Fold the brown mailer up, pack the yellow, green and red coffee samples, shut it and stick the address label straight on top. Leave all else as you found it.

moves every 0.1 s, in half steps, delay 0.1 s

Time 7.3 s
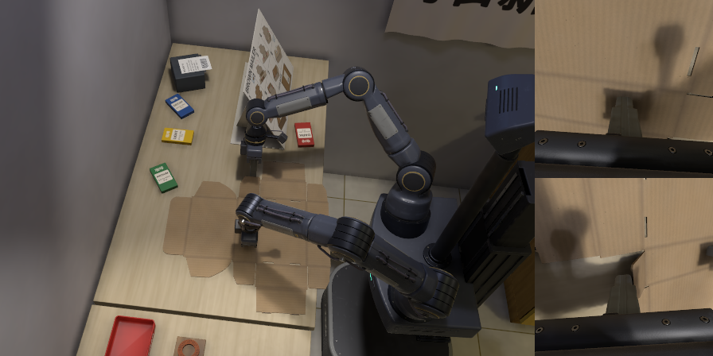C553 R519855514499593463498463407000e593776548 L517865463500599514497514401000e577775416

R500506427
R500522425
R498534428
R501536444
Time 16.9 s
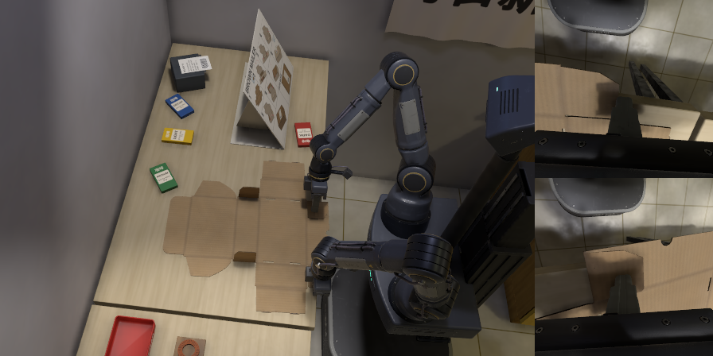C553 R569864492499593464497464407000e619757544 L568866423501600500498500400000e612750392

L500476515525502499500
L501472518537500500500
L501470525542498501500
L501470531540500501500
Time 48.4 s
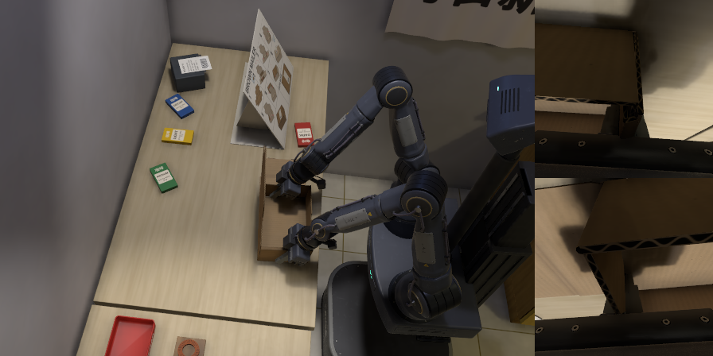C553 R535864505450587502496500400003e610753523 L539863447449586500498499400009e617752434

hold
hold
hold
hold
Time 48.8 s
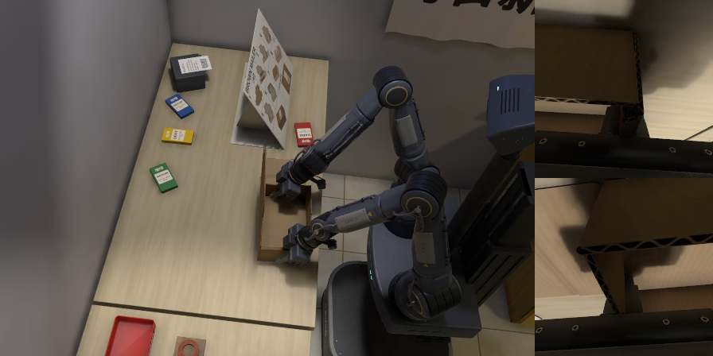C553 R535864505450587502496500400003e610753523 L539863447449586500498498400009e616752434

hold
hold
hold
hold
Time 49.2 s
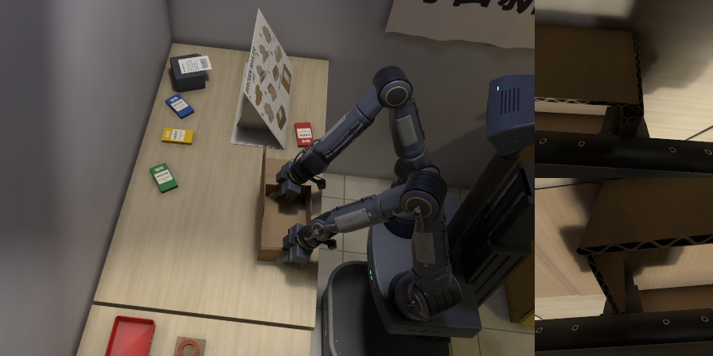C553 R535864505450587502496500400003e610753523 L539863447450586500498498400010e616752434

hold
hold
hold
hold
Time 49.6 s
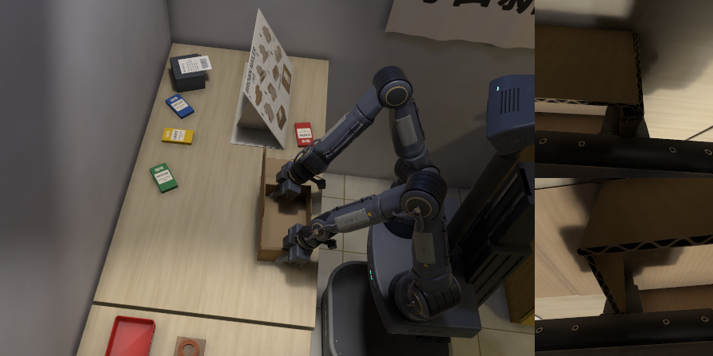C553 R535864505450587502496500400003e610753523 L539863447450587500498498400010e616752434

hold
L500534492
L500540492
hold
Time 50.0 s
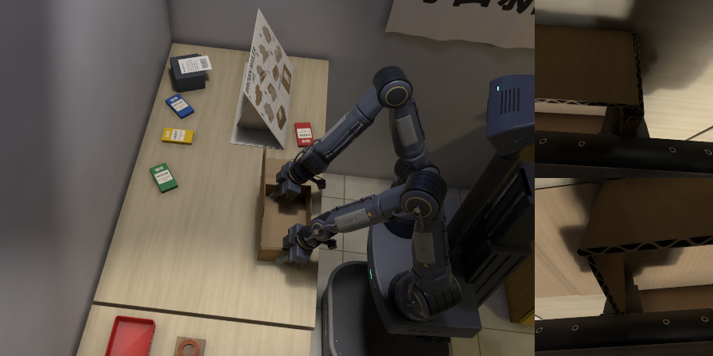C553 R535864505450587502496500400003e610753523 L539864447450587500498498400010e616752434

hold
hold
R502508499500498500514 L498524492498498501500
R502504499 L498510492499496496500
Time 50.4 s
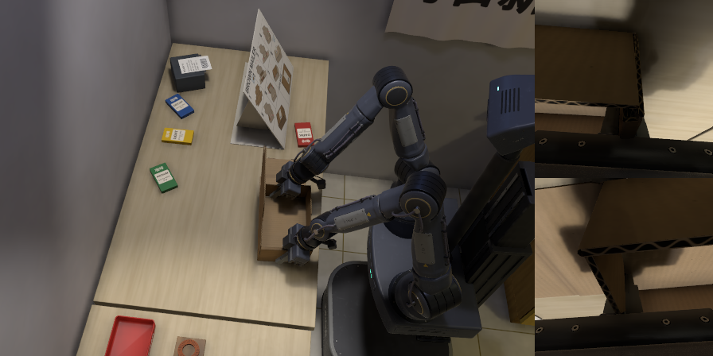C553 R535864505450587502496500400003e610753523 L540864447452588500498499400010e615752432

R502502499 L496506493499498498500
R502498501501498498500
R505476503500498494500 L496504493
R509450502501498487500
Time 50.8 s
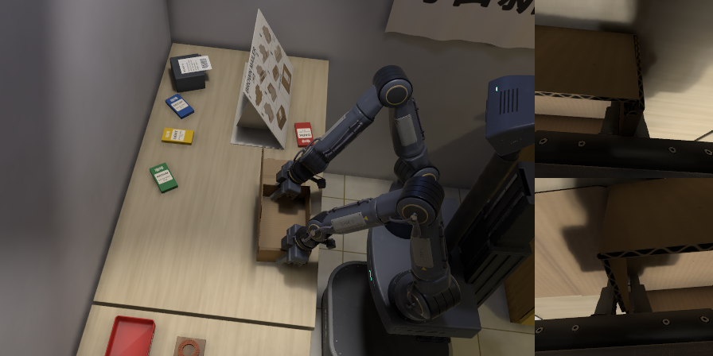C553 R535863506452588502497501400017e612753526 L539864446454589500498499400010e614752430

R513434502499498482500
R515432500498498480500
R511434501498498480500 L499500498
R510438507500498479484 L500498494
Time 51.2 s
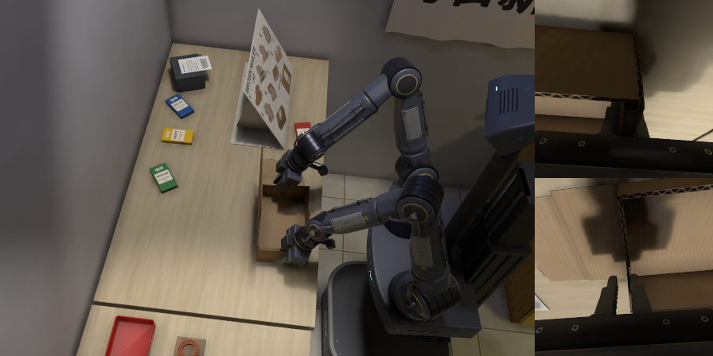C553 R538849507465594501498500400017e619752533 L539864446454589500499499400009e614752430

R512462534501500475500 L499496475
R512486565500500471500 L498498455
R509506583499500475500 L494500443
R507514583501500481500 L494500443
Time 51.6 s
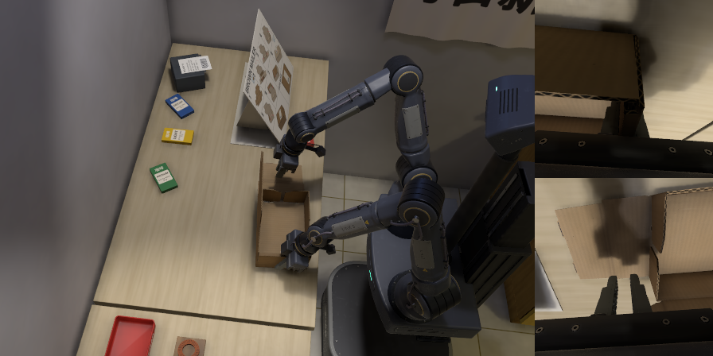C553 R539845518482598500499500400017e619753536 L538864439453588500499499400009e614751426

R508528579501500483500 L496500451
R507546567500500485500 L498500465
R505566548500500485500 L501500481
R503574526501500487500 L500500494
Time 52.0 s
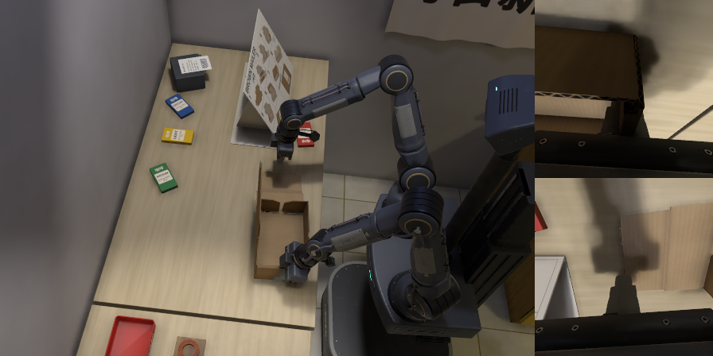C553 R540853532494600500499500400000e613757539 L538863431453588500499499400009e613750421

R501566510501500487500 L499508498
R501550504502500491500 L499514498
R501526502501500496500
hold
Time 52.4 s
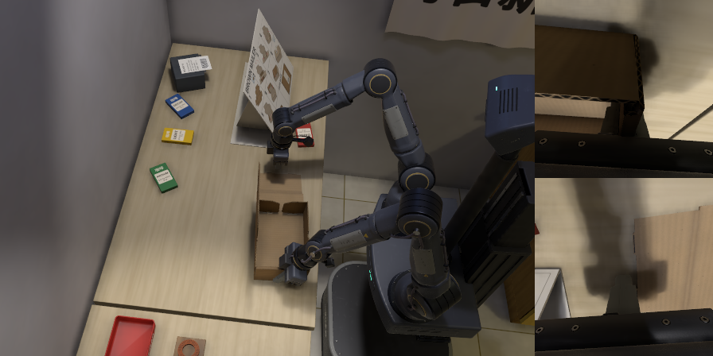C553 R541864533501600500499500400000e605762540 L538864431454589500499499400009e612750420

hold
hold
R496504493
R490510488501500502500
R490512488
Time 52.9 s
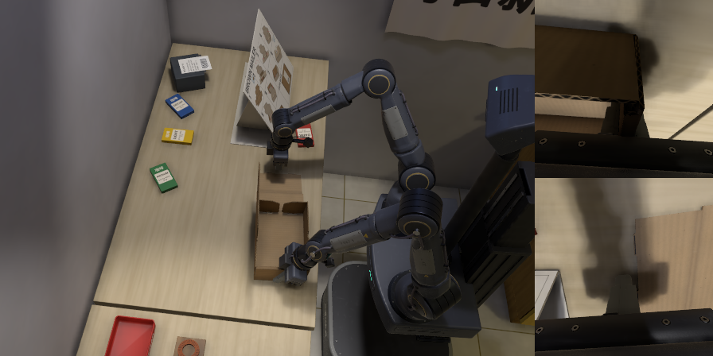C553 R540865533500600500499500400000e604762540 L538864431454589500499499400009e612750420

R497508490
R501502489
R502498487
R501488489
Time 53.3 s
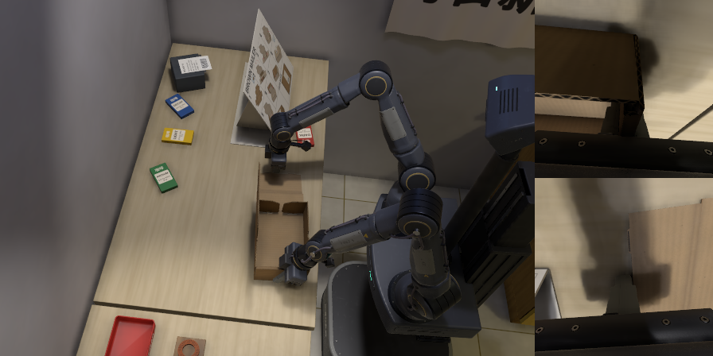C553 R539866531500600500499500400000e603763539 L538864431454589500499499400009e612750420

R502478491498500501500
R501468489494500502500
R501464487492500500500
R501462481485500500500
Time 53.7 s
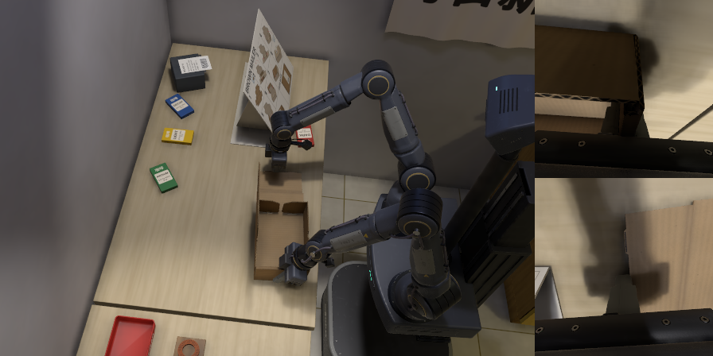C553 R539862530499600499498499400000e605761539 L538864431454589500499499400009e612750420

R501462475482500501500
R501464468484500501500
R501466460487500499500
R500472448492498500500
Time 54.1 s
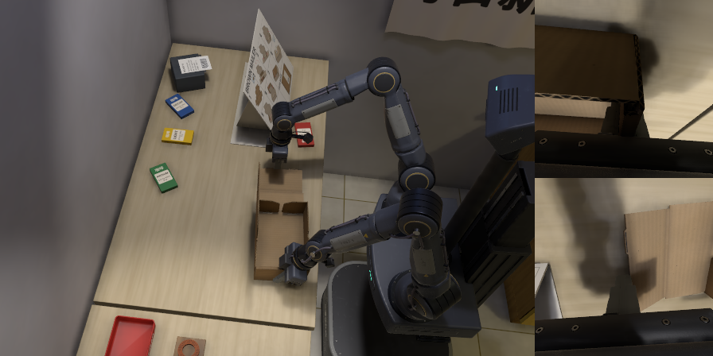C553 R539855527499599489498489401000e608760540 L538864431454589500499499400009e612750420

R500480442
R500496434
R501514439
R503542460504500499500
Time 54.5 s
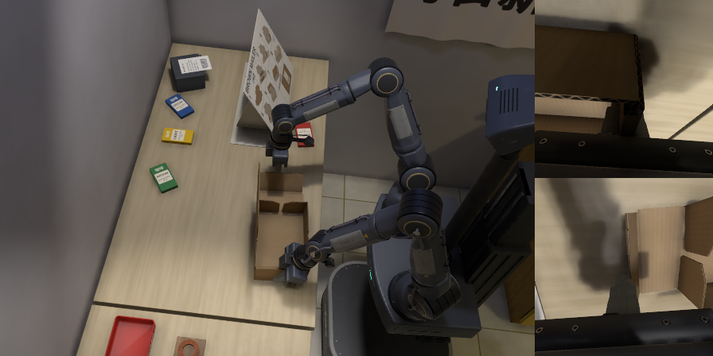C553 R539852516499599487499487401000e607759537 L538864431454589500499499400009e612750420

R502562485510500499500
R501564498513500501500
R502554501511500501500
R502534493
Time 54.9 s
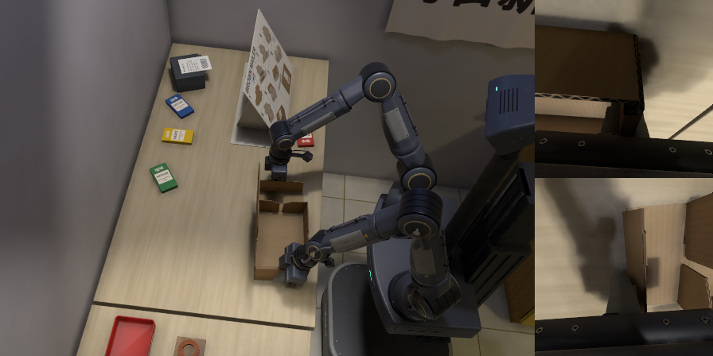C553 R538863513499600494499494400000e601762535 L538864431454589500499499400009e612750420

R502518487
R502498485497500503500
R502488485496500507500
R501476483492500515500
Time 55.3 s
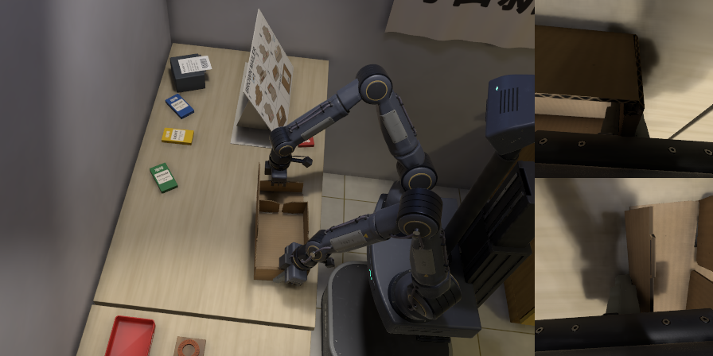C553 R539865513498600495498495400000e602761534 L538864431454589500499499400009e612750420

R501464481489498520500
R502462477488498522500
R502460470488498522540
R502460462484496525540
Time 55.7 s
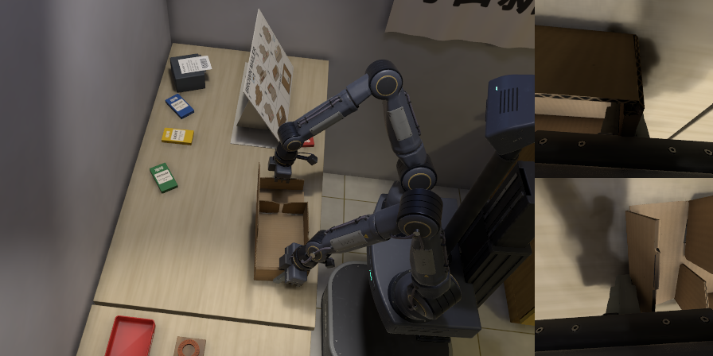C553 R538859511485598489500489401000e611757536 L538864431454589500499499400009e612750420

R500464456480494524540
R500470456476492524540
R498478457473490520540
R499484459470488519540
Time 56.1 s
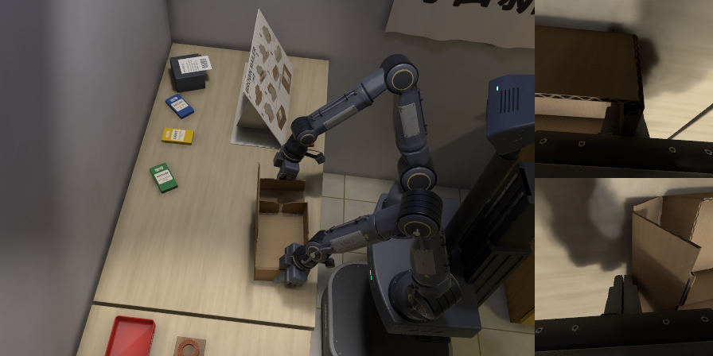C553 R538851505469592476506476403017e619755540 L538864431454589500499499400009e612750420

R493480469469488517526
R493480469469486517500
R493486462471486516500
R496492457479490512500
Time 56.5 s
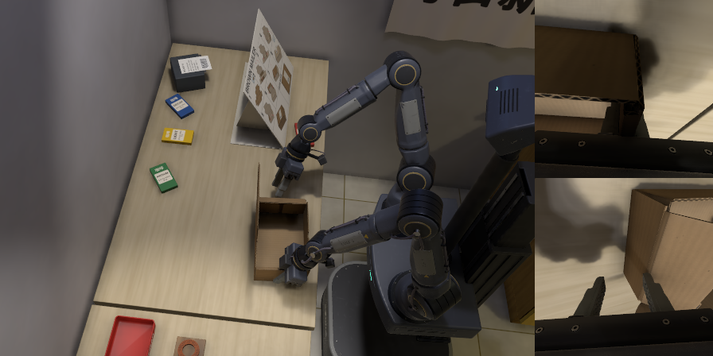C553 R537848497462581454519458411050e620758547 L538864431454589500499499400009e612750420

R497496453486494510500
R500502450497500505500
R503510453509504502500
R505514467522510498500
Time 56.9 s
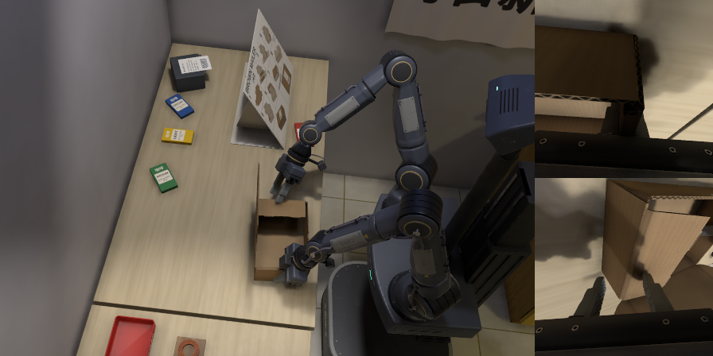C553 R536847489459575448523454415050e618758546 L538864431454589500499499400009e612750420

R506518484530516498500e494468427
R506520492535518500500e496468420
R506526498537520500500e492472415
R508528498537520500500
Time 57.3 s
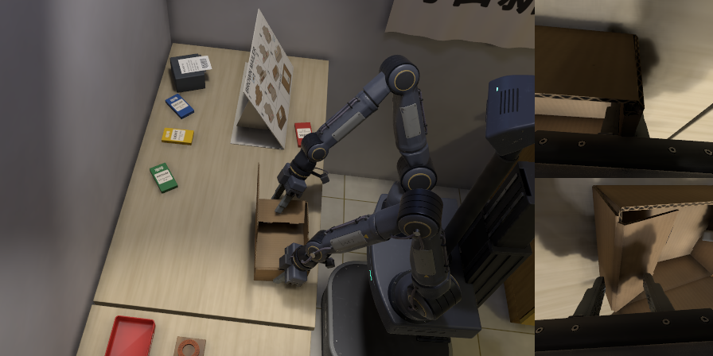C553 R537851485455584469514472405051e616752530 L538864431454589500499499400009e612750420

R506526500535520500500
R506522500534518501500
R505520503529516500460
R502518506519510501460
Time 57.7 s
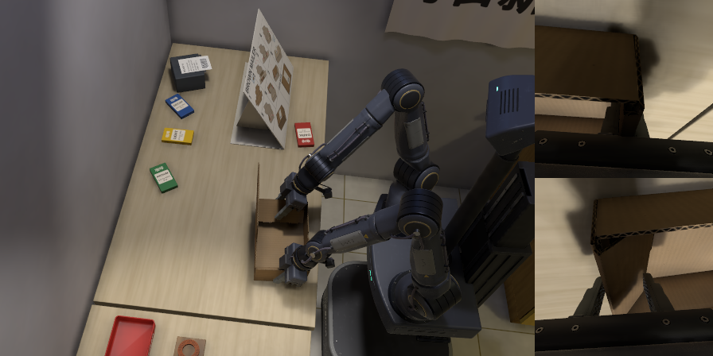C553 R538857485453588497501496400050e615749510 L538864431454589500499499400009e612750420

R501518510511504501460
R500516515504502501460
R501514512
R502514508
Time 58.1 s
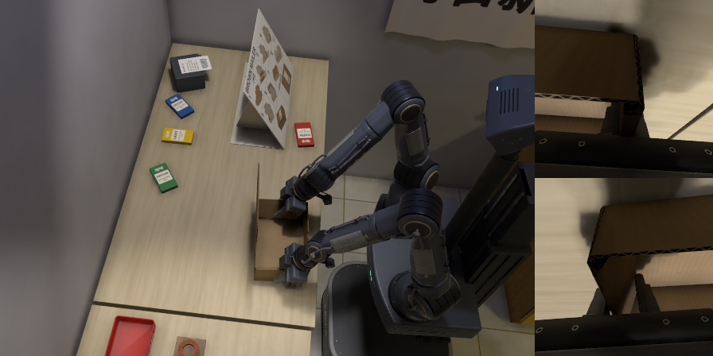C553 R538859489452588504497503400019e614750507 L538864431454589500499499400009e611750420

R501514504
R502512506
R502510506
R502508506
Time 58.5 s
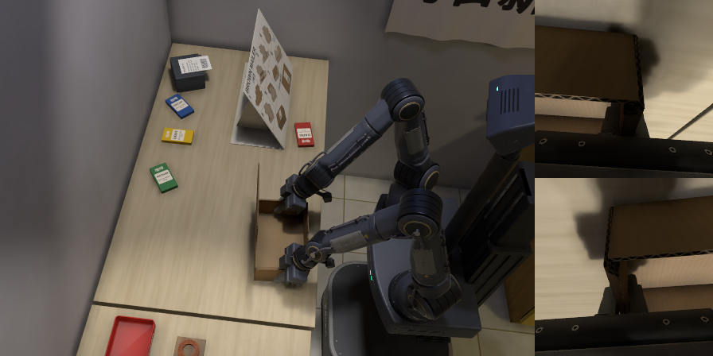C553 R538860489452588502498502400010e614750508 L538864431454589500499499400009e611750420

hold
R501510504504502501500
R501512504503502503500
R501518504502502506500
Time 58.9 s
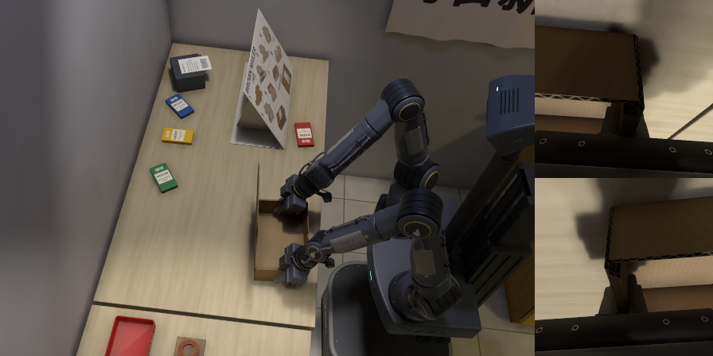C553 R538860490451587503498502400010e614750506 L538864431454589500499499400009e611750420

R501522504504504507500
R503524503504504505500
R503520503
R503522503
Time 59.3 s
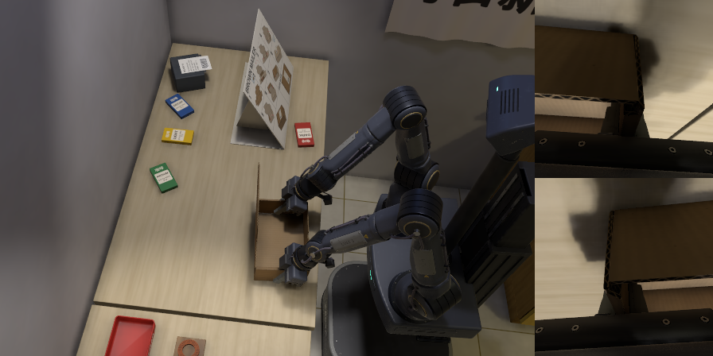C553 R538862490448585502498501400010e614750501 L538864431454589500499499400009e611750420

R503524503
R501526504
R501528504
R501528504
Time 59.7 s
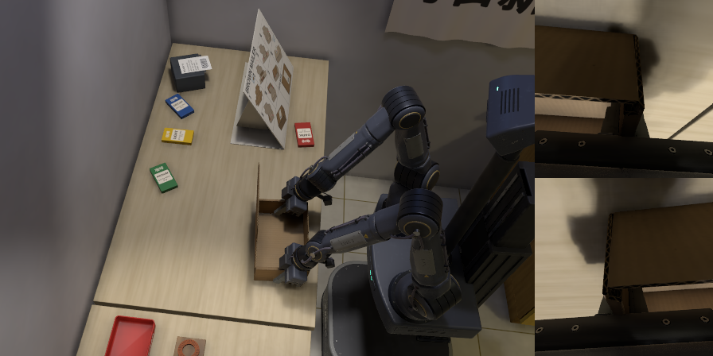C553 R538863490449586503497502400011e613750501 L538864431454589500499499400009e611750420

R501528504
R501528504
hold
hold
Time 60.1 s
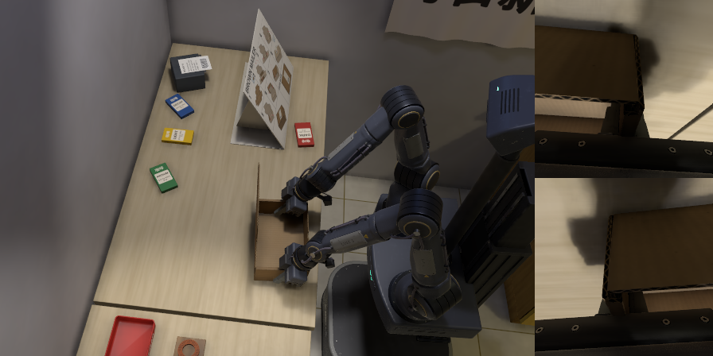C553 R538863490449586503497502400010e613750502 L538864431454589500499499400009e611750420

R501512502504500505521 L501502502499500502522
R501500502 L501494502
R499496502 L501492502
hold
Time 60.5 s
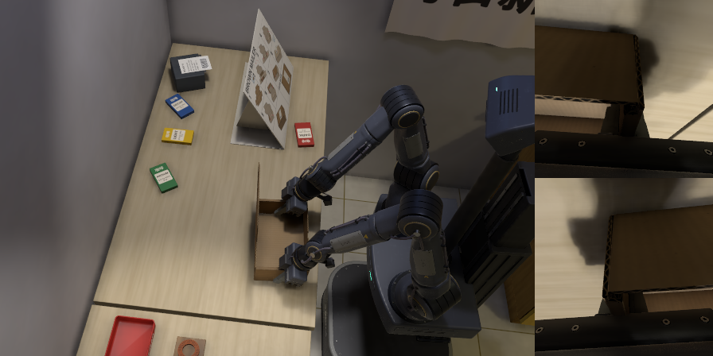C553 R539863490449586503497502400016e614750502 L538864431454589500499499400011e612750420

hold
R499492498501500504500 L502492501
R504454499 L506452500
R510410499499504502540 L512410499500500500485
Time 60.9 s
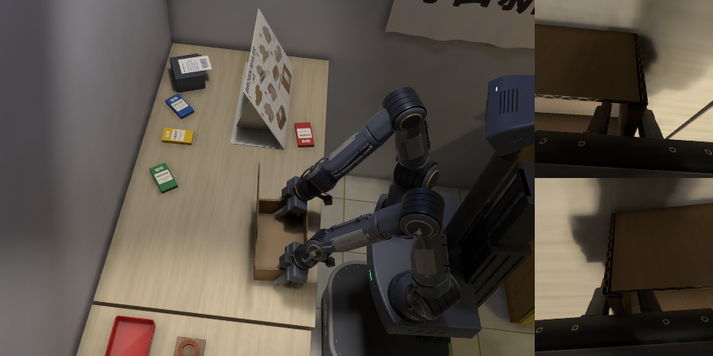C553 R539862490448586504497503400031e617749503 L538862431453588499499499400031e615749418

R517390516495520497540 L525390493500500492500
R523404535491538492533 L538398481499500482500
R526440563488548489500 L559420465499502475500
R532472589488550489500 L579444450501502475500
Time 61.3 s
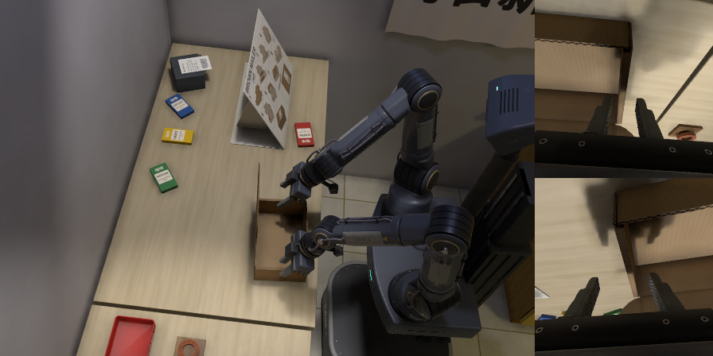C553 R542842495452587509479499402071e629746518 L544841429460592499498499400026e629745399

R532498605488550489500 L593468440501502475500
R532510605488548489500 L596480435499502475500
R533516607488550489500 L597486433499502473500
R533516607488550489500 L593486438499502475500
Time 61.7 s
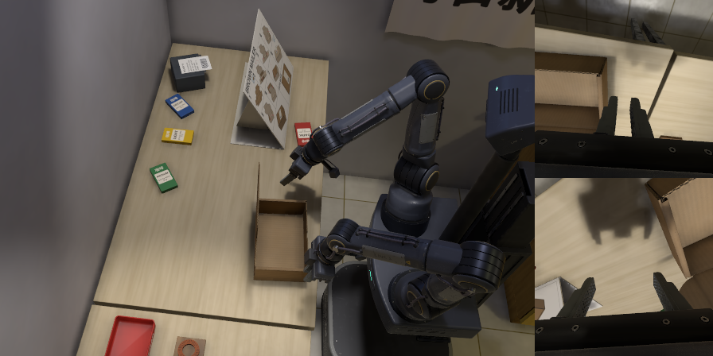C553 R548841516464592516447494416078e634746525 L562834417476597500497500400016e640748378

R533516607488550489500 L561492460499502484500
R532514605488548489500 L525498485
R531514608488550489500
R530516606488550489500
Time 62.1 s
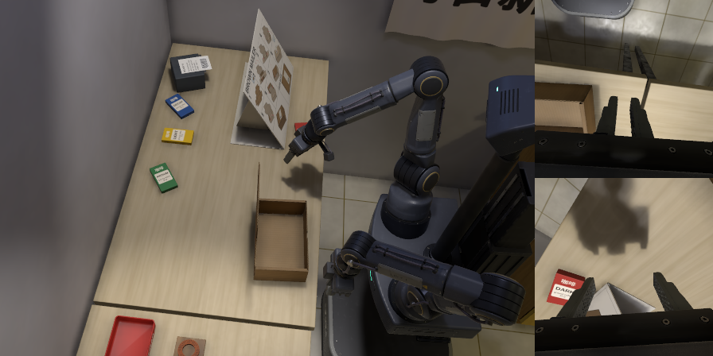C553 R555844538478596518420493440078e634747529 L572832410486599501495500400016e644751371

R532516605488550489500
R532514605490548488500
R532514603491548490500
R529512596491544490500
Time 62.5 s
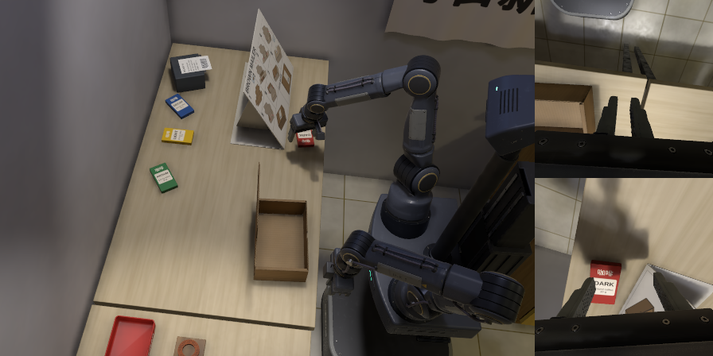C553 R561848560493599516404497472078e627749530 L572833410486599500495500400016e644751371

R520508563494528493500
R507502523498510499500
hold
hold
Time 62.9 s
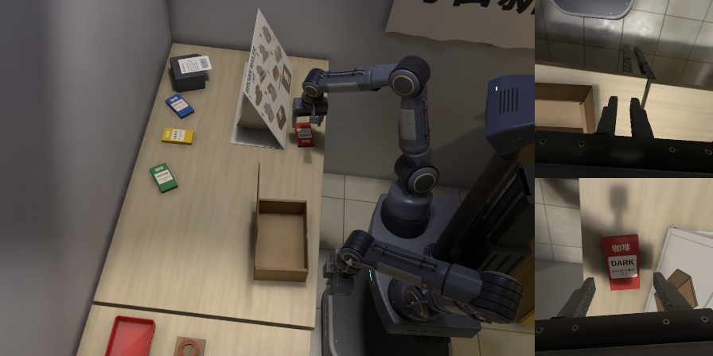C553 R564849571499599512401500490078e623750531 L572833410486599500495500400016e644751371

R501500498
hold
hold
L503500497
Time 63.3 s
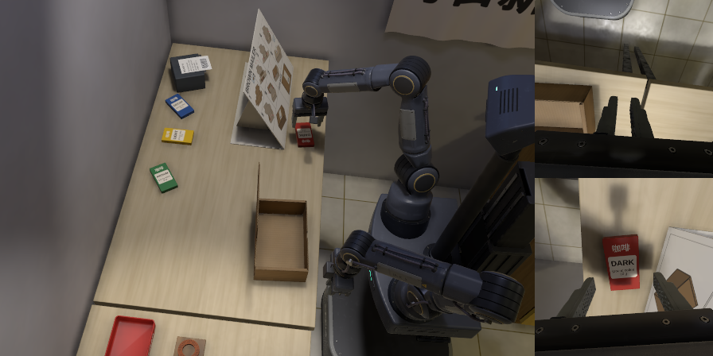C553 R564849571499599512401500489078e623750531 L572833410486599500495500400016e644751371

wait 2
L502498499
hold
R502510501
R503534503
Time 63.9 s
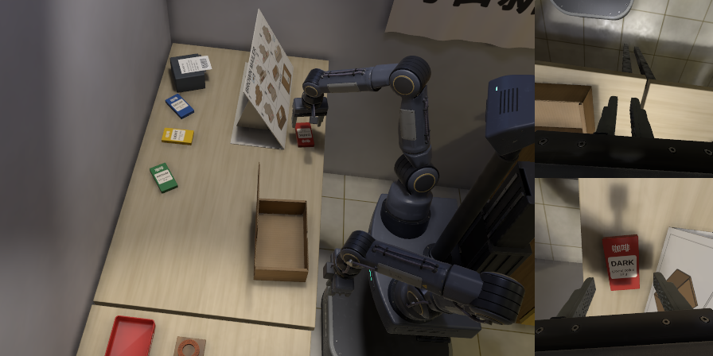C553 R564850571499599512401500489078e623750531 L572833410486599500495500400016e644751371

R503552503
R501560504500498500500
R503552503500498500475
R502540501
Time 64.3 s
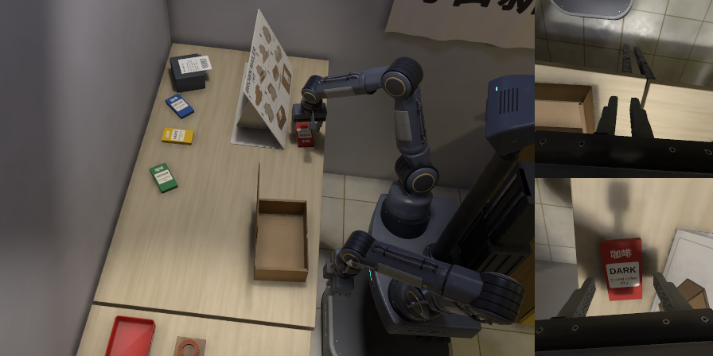C553 R564860572499599512401500489078e615753531 L572833410486599500495500400016e644751371

R502524501
hold
hold
hold
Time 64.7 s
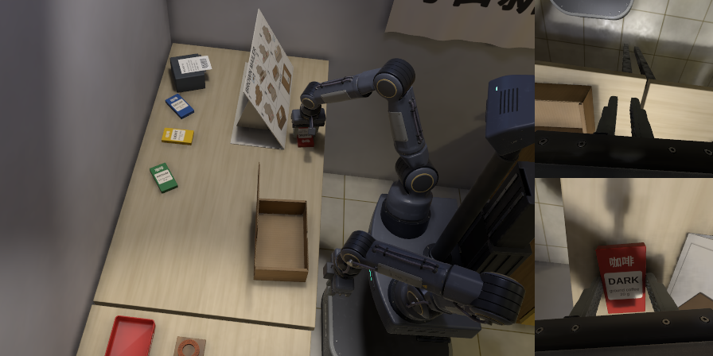C553 R564864572499599513401500488057e613754532 L572833410486599500495500400016e644751371

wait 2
R501456487500494500500
R498414471500486500500
R491406440500474500500
R486432415500464500500
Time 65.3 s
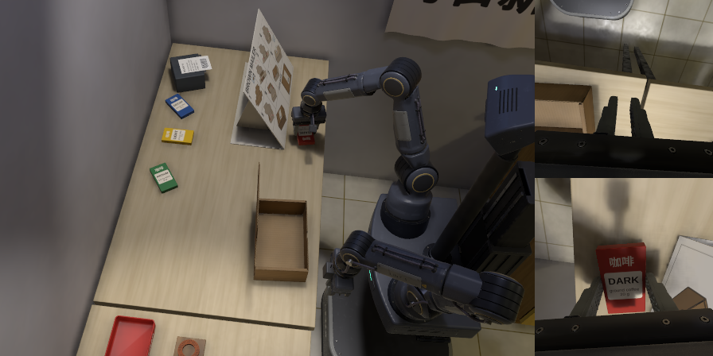C553 R564854568498599512402500482057e623750530 L572833410486599500495500400016e644752371

R480460393500458500500
R478478388500456500500
R477488382499456498500
R477490382498458499500
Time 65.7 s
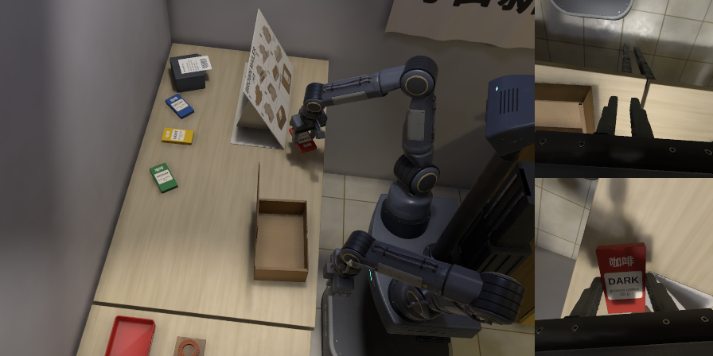C553 R559846546494599512411500454057e629748528 L572833410486599500495500400016e644751371

R479490383498458501500
R479488383498456501500
R478488386500458500500
R477488384500458500500
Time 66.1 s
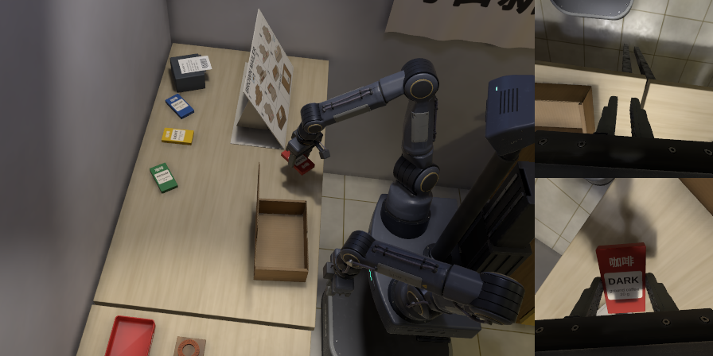C553 R554844522492599509430501429057e626747523 L572833410486599500495500400016e644751371

R479488383498458501500
R479488383498458501500
R477490384498458501500
R477490382500456500500
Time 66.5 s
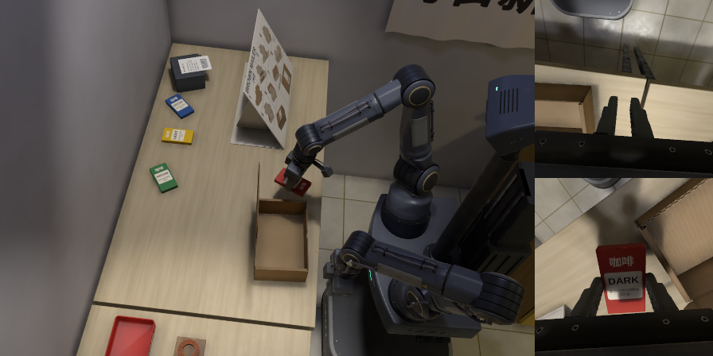C553 R549842498490599506454501411057e620748516 L572833410486599500495500400016e644751371

R479488381500456500500
R479488381498456501500
R478490386498458501500
R476496388498460501500
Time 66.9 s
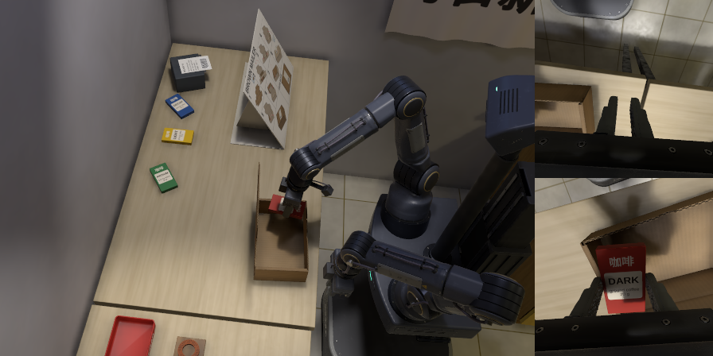C553 R544840473488599502483500401057e612750506 L572833409486599500495500400016e644752371

R477518396501476502500
R478548409501490502500
R484580444
R488600474498500501513
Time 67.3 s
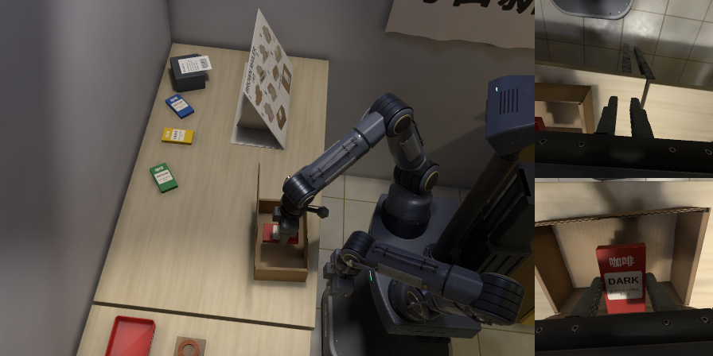C553 R539846453488599501499501400057e603757494 L572833409486599500495500400016e644752371

R493594498
R495568504
R499534502
hold
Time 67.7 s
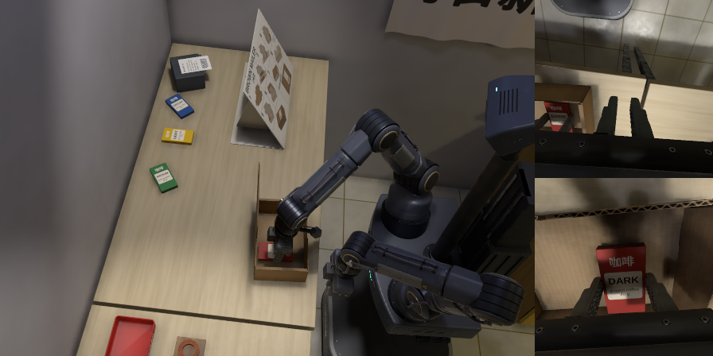C553 R538863451488599501499501400060e597761490 L572833409486599500495500400016e644752371

hold
R502490501
R505452503
R509410504
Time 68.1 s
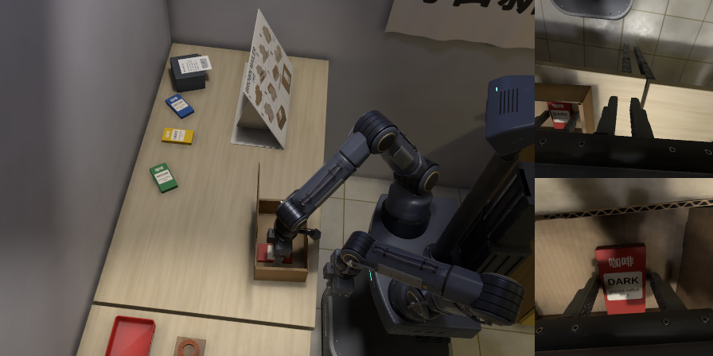C553 R538863451488599501498501400070e598760490 L572833409486599500495500400016e644752371

R515386515499502502500
R521396531
R528420563
R535444588
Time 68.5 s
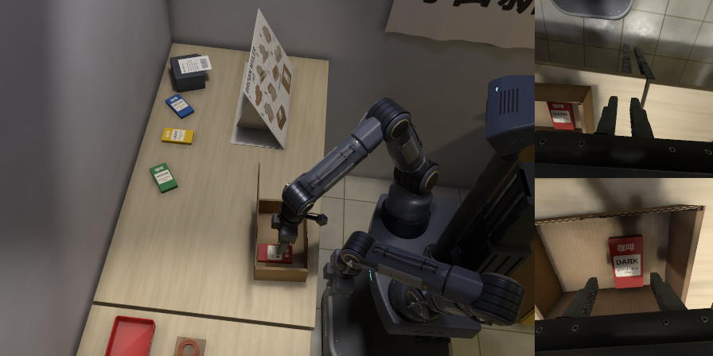C553 R541842455487599500498500400070e609752500 L572833409486599500495500400016e644752371

R540470605
R541482609500502500500
R540488609
R540488609
